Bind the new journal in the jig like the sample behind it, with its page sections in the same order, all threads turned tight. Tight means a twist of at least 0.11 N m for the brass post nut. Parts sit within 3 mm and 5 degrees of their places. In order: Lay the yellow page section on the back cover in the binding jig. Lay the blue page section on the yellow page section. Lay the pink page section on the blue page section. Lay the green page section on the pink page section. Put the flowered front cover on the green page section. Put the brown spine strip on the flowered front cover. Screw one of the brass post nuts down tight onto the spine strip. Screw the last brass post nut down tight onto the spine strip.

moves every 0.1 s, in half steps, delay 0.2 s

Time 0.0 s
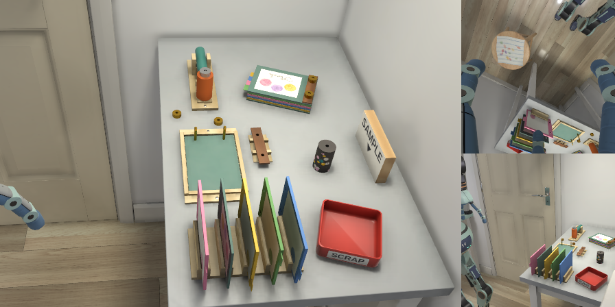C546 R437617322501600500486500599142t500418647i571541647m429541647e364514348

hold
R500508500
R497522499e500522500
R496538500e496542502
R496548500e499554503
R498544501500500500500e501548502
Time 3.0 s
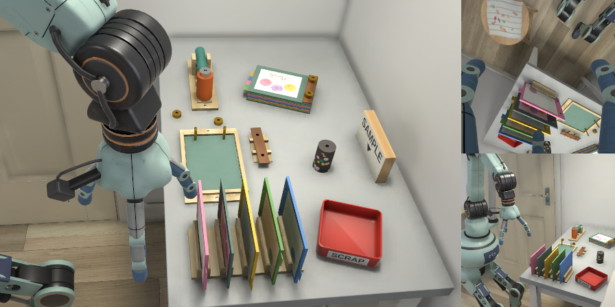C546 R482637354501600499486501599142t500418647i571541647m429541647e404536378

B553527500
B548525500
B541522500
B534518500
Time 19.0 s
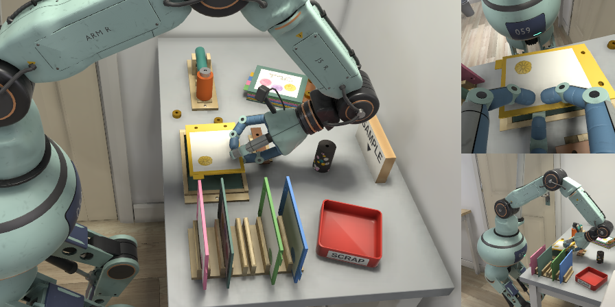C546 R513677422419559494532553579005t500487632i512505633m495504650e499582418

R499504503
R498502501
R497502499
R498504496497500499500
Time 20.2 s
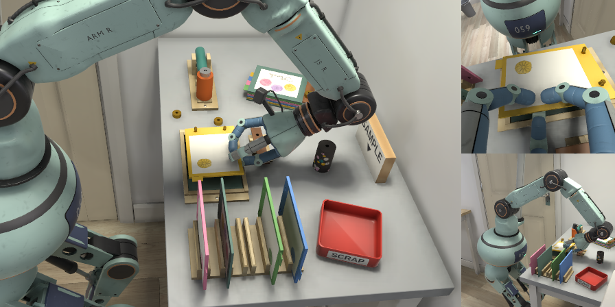C546 R512679422420559492533554577005t500487632i512505633m495504650e499583419

Rm491505500
Rm493504501
Rm499500501
Rm505497501
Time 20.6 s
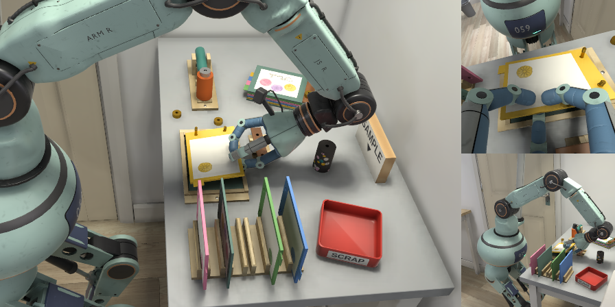C546 R512679422420559492533554577011t500488632i511507633m488508650e499583419

Rm509495500
Rm509495499
Rm512493496
Rm510494495
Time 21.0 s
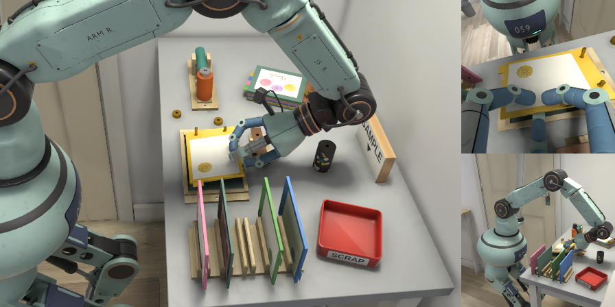C546 R512679422420559492533554577008t500488632i511507633m491507652e499583419

Rm507496495
Rm500500498
R503500501m495503499
R504500500499500498500m494504500
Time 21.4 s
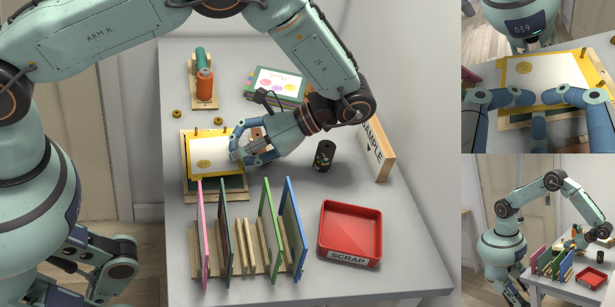C546 R512679422420559492533554577005t500488632i511507633m494504650e499583419

R511498499500500496500m494504500
R518496499501500493500m498502500
R525494500501502490500m502499500
R527484499502502487500m508495500
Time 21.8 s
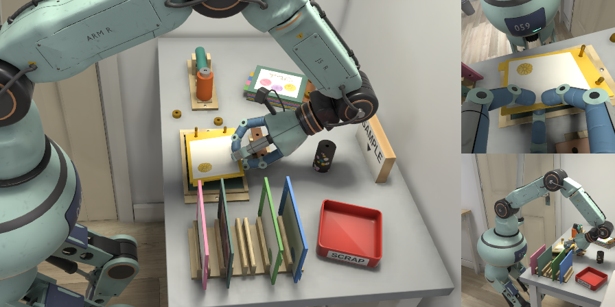C546 R513679422421560492533554577010t500488632i511507633m489508650e499582419

R523474497501500486500m509494499
R517466498502500487500m506496499
R512462498501500490500m499500499
R508470498501500493500m493503500
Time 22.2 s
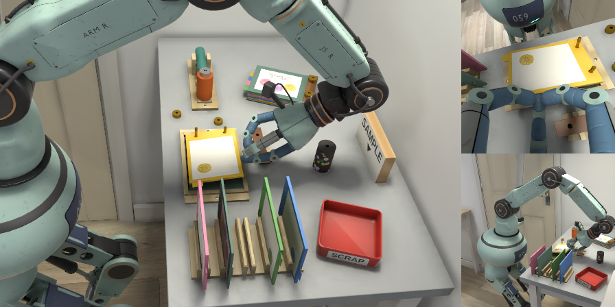C546 R519674422427568494539549578006t500488632i511507633m494505650e497579418

R505482497500500496500m491504500
R502492499501500497500m494503499
R500498500m498500498
hold
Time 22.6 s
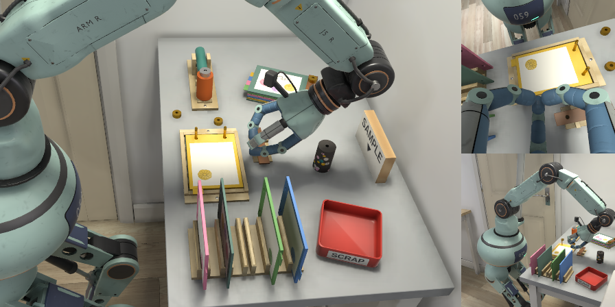C546 R521669421431572494542547578009t500488632i511507633m489507649e494574417

hold
R503490489502496492500i500499500m501500485
R506476477508490482500
R509458459514484467500
R514450442517478456500
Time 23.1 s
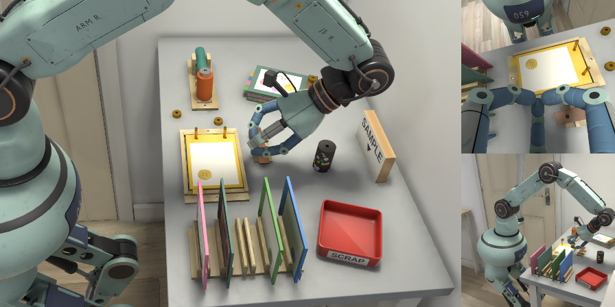C546 R522668420433574494542545579008t500488632i511507633m490506644e493572417

R518450429515478451500
R523456421512482450500
R529466416510488451500
R533476409508492452500
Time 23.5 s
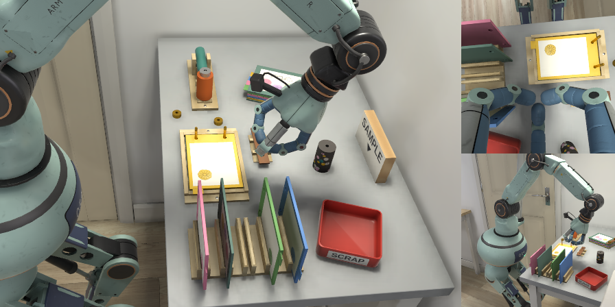C546 R525659408459591495540522589009t500488632i511506632m489506633e478555411

R534486407506496456500
R531496410504500461500
R524506419503500469500
R516512432503500476500
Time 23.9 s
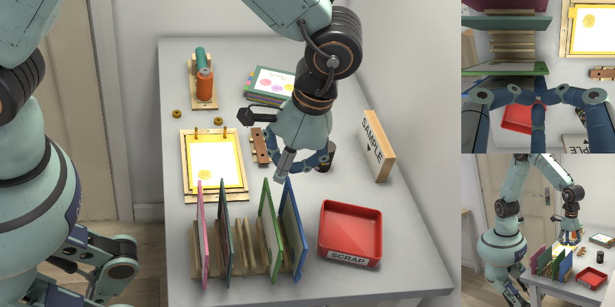C546 R532653391490599500538504592009t500488632i511506632m489506633e465545404

R509512454500500484500
R504510473500500491500
R502506487
hold
